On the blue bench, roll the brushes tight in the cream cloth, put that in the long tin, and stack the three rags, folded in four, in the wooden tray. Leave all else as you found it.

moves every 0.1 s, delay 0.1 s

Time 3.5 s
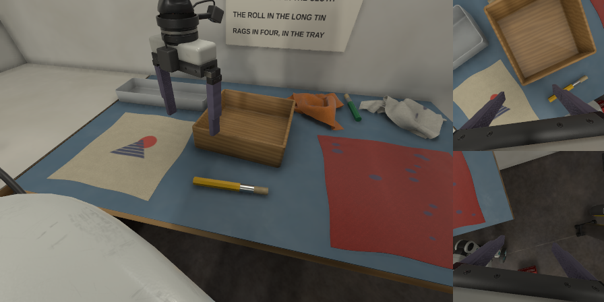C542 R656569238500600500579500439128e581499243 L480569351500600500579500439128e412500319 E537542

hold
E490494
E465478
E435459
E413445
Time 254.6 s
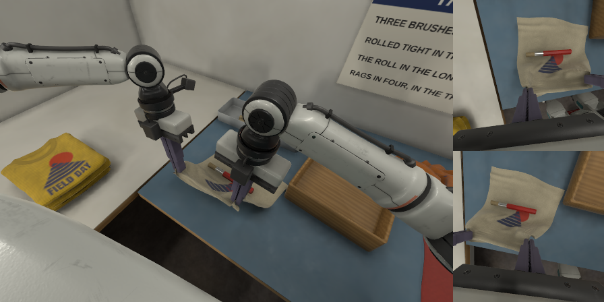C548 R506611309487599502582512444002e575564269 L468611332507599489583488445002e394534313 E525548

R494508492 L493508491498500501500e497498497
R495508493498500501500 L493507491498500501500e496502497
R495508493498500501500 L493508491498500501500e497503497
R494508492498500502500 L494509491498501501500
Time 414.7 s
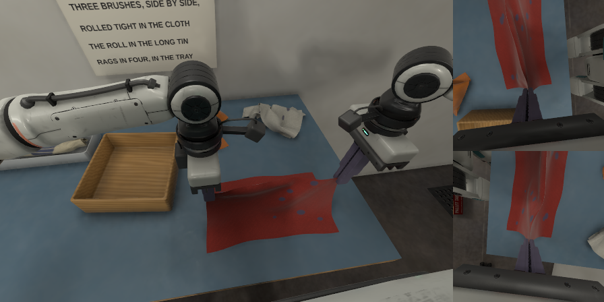C550 R568605314500600498488502599002e628529271 L490605304500600498512498401002e416545290 E490550

R497479484497500500500 L496479484498500500500
R497483483497500500500 L498482483498500500500
R498485482497500500500 L499485482497500500500e497486500
R499486481497500499500e502498496 L498486480497500500500e495480498
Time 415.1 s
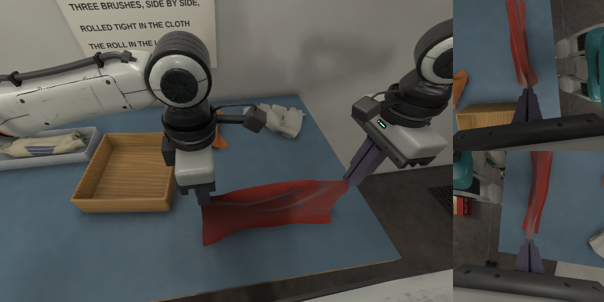C550 R566596307501600495487505599002e629528269 L488595297501600495513495401002e415541290 E490550

R499487479497500499500e502497496 L498487479497500500500e495485497
R498489478497500500500e502499495 L499489477496500499500
R499491476496500500500e503499493 L500491476496500499500
R500492475496500499500e503500494 L500491475497500500500
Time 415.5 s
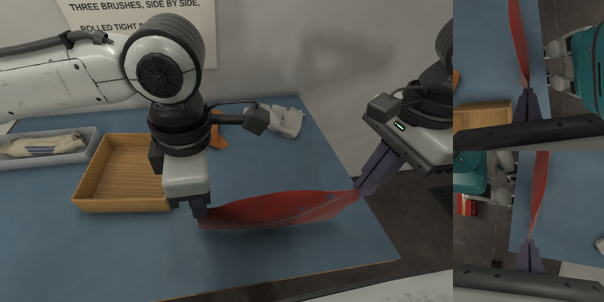C550 R566590298501600491487509599002e630528267 L488590287501600490513490401002e413535289 E490550

R500493476497500499500 L499493475497500500500
R500497485497500500500 L499496485497500500500
L500499496
R500500500
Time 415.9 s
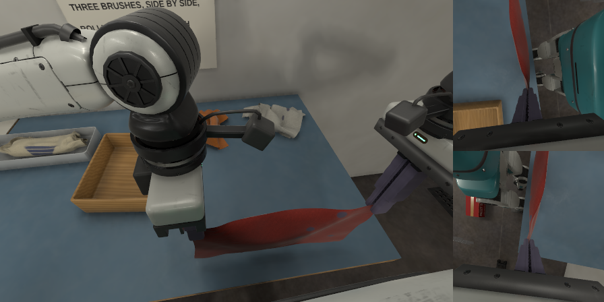C550 R566587288502599487487513598002e631529264 L487587278502599487513487402002e412534289 E490550

L500501500
hold
L500500500
hold
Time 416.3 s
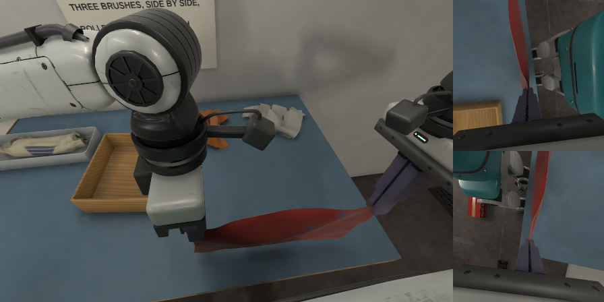C550 R566587288502599486487514598002e631529264 L487587278502599486513486402002e412534289 E490550

hold
hold
hold
hold
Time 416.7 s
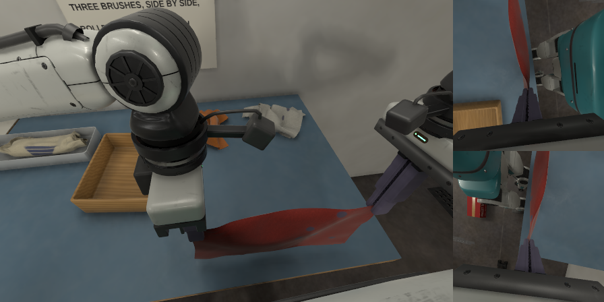C550 R566587288502599486487514598002e631529264 L487587278502599486513486402002e412534289 E490550

hold
hold
hold
hold
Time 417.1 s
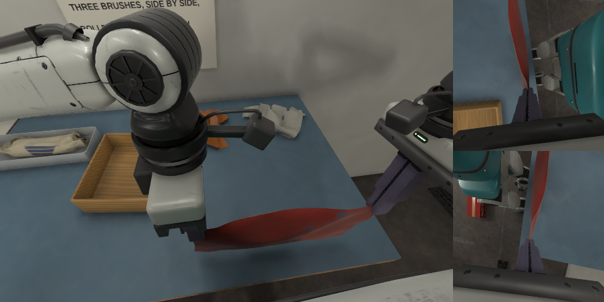C550 R566587288502599486487514598002e631529264 L487587278502599486513486402002e412534289 E490550

hold
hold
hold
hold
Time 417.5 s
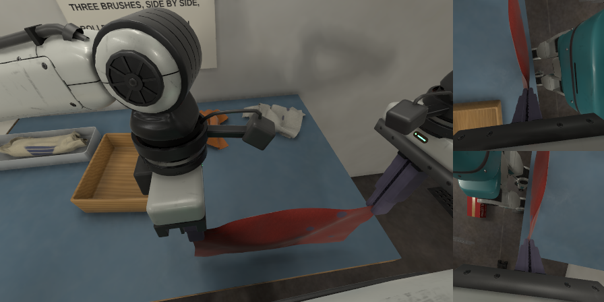C550 R566587288502599486487514598002e631529264 L487587278502599486513486402002e412534289 E490550

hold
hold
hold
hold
